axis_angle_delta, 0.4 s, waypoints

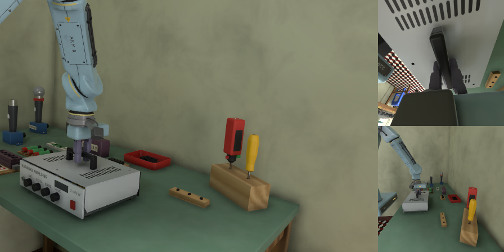R 443 -6 101, -1 0 -100, 100 0 -1, 15. Base. Camera -45 -663 352, 82 55 -18, 57 -82 10

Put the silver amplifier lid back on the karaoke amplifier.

position: 0.0 0.0 -0.5; rotation: 0.52 -0.67 -0.54 0.2; gripper: 0.0
base: 0.0 0.0 0.0
